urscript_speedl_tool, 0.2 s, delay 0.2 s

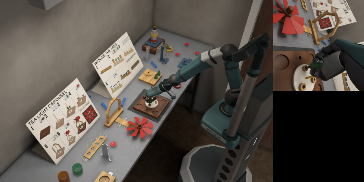R 102 1396 1347, -14 96 24, -98 -10 -16, 17, tips 15 29 124, 24 61 126, 6 61 125. Base. Camera 1477, 1 70 72, 100 -1 0

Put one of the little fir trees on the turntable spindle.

speedl(in_tool([0.003, -0.007, 0.025, 0.00, 0.00, 0.00]), a=5)
rq_move(251)
set_thumb([0.000, 0.000, 0.000])
set_index([0.000, 0.000, 0.000])
set_middle([0.000, 0.000, 0.000])
set_base([0.000, 0.000, 0.00])
